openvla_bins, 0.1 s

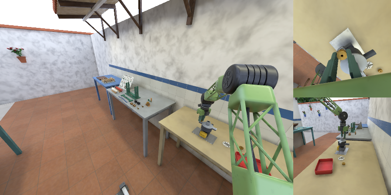R 518 226 935, 0 90 44, 95 -13 27, 25. Base. Camera 740, 0 -90 -43

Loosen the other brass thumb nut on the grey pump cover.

128 128 128 128 100 115 53 128 128 128
